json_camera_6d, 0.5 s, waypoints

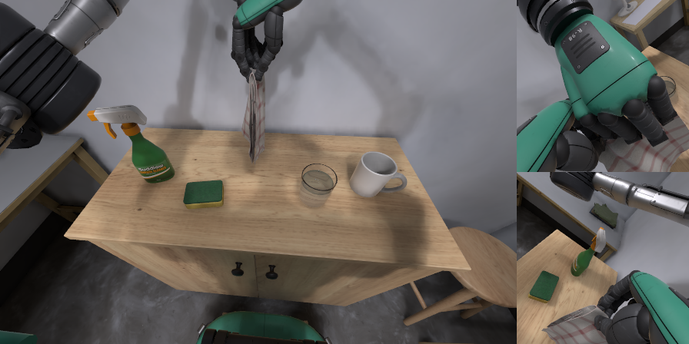R -3 -181 357, -2 65 76, -99 -12 7, 0, tips 15 45 122, 20 58 126, 4 58 126, -12 48 120, -28 53 110. L 3 -243 414, 2 65 76, -99 -8 9, 0, tips 13 -56 117, 23 -57 126, 3 -58 126, -13 -51 121, -27 -53 110. Base. Head 5 40. Camera 495, -1 -65 -76
{"right": {"position": [-0.003, -0.181, 0.357], "rotation": [-0.141, 0.753, -0.643, -0.990, -0.123, 0.074], "gripper": 0.000, "thumb": [0.015, 0.045, 0.122], "index": [0.020, 0.058, 0.126], "middle": [0.004, 0.058, 0.126], "ring": [-0.012, 0.048, 0.120], "little": [-0.028, 0.053, 0.110]}, "left": {"position": [0.003, -0.243, 0.414], "rotation": [-0.115, 0.757, -0.643, -0.993, -0.077, 0.088], "gripper": 0.000, "thumb": [0.013, -0.056, 0.117], "index": [0.023, -0.057, 0.126], "middle": [0.003, -0.058, 0.126], "ring": [-0.013, -0.051, 0.121], "little": [-0.027, -0.053, 0.110]}, "base": [0.000, 0.000, 0.000], "head": [0.086, 0.699]}

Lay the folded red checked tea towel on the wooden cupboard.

{"right": {"position": [-0.127, -0.175, 0.408], "rotation": [-0.138, 0.760, -0.636, -0.982, -0.186, -0.010], "gripper": 0.000, "thumb": [0.021, 0.079, 0.101], "index": [0.020, 0.033, 0.114], "middle": [0.005, 0.044, 0.119], "ring": [-0.012, 0.047, 0.119], "little": [-0.028, 0.053, 0.110]}, "left": {"position": [-0.120, -0.238, 0.463], "rotation": [-0.113, 0.758, -0.643, -0.990, -0.137, 0.012], "gripper": 0.000, "thumb": [0.020, -0.078, 0.102], "index": [0.020, -0.035, 0.114], "middle": [0.005, -0.044, 0.119], "ring": [-0.013, -0.051, 0.121], "little": [-0.027, -0.053, 0.110]}, "base": [0.000, 0.000, 0.000], "head": [0.084, 0.698]}
